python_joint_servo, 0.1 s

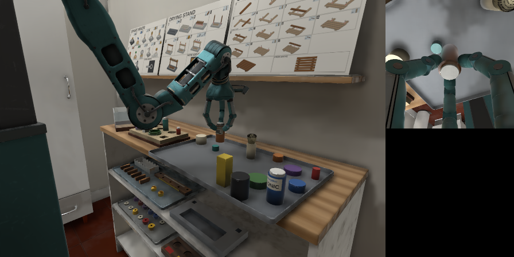R joints 36 18 115 33 -104 141, 434 -186 104, 1 0 -100, -95 -33 0, 25, tips 0 -22 151, 19 11 152, -16 9 152. Torso joints 714. Camera -217 -525 287, 79 55 -25, 57 -82 -1
arm.servo_j([0.630, 0.308, 2.002, 0.574, -1.811, 2.463])
arm.gripper.move(0.025)
arm.move_thumb(0.000, -0.022, 0.151)
arm.move_index(0.019, 0.011, 0.152)
arm.move_middle(-0.016, 0.009, 0.152)
torso.move(0.714)

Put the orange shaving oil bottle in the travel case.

arm.servo_j([0.522, 0.309, 2.099, 0.583, -1.885, 2.533])
arm.gripper.move(0.010)
arm.move_thumb(0.000, 0.002, 0.139)
arm.move_index(-0.011, -0.007, 0.131)
arm.move_middle(0.014, -0.008, 0.131)
